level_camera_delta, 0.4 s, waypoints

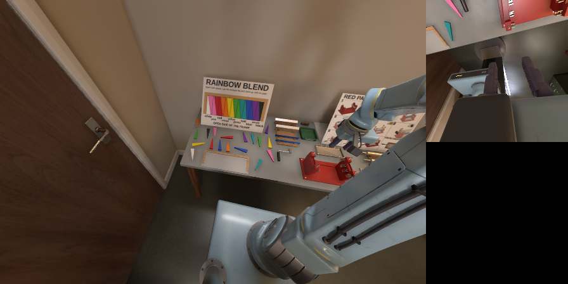R 465 444 317, 0 100 0, 98 0 -21, 40. Camera 724, 0 80 60, 100 0 0

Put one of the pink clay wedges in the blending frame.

R373540579500494500478
